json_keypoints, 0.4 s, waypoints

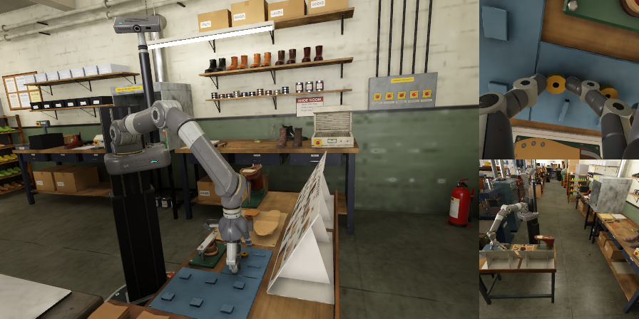R 728 214 832, 0 0 -100, -78 63 0, 22, tips 0 -28 175, 30 117 163, 0 17 177, -30 116 164. Base. Camera 1471 -145 1367, -86 46 -21, 49 87 -7
{"arm": {"points": [728.5, 214.3, 951.5, 744.6, 200.9, 831.5, 711.7, 227.5, 831.5], "thumb": [0.0, -28.3, 175.2], "index": [30.3, 117.4, 163.4], "middle": [0.0, 17.4, 177.3], "ring": [-30.3, 116.0, 164.5]}, "base": [0.0, 0.0, 0.000]}

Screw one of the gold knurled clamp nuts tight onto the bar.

{"arm": {"points": [712.0, 201.8, 1015.0, 723.9, 194.8, 895.1, 700.3, 208.5, 895.0], "thumb": [0.0, -13.0, 170.4], "index": [30.3, 106.1, 170.6], "middle": [0.0, -2.9, 168.5], "ring": [-30.3, 109.4, 169.6]}, "base": [0.3, 0.0, 0.000]}
